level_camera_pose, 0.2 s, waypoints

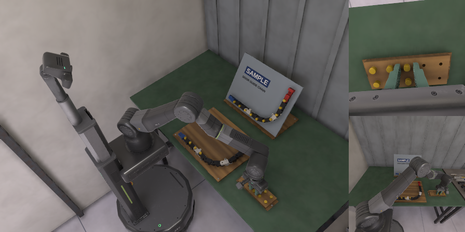R 170 1358 653, 0 100 0, -59 0 81, 26. Base. Camera 1393, -12 76 64, 99 15 0
R543839413500600500441500581026 B500500500

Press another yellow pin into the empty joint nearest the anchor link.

R543840413500600500441500581026
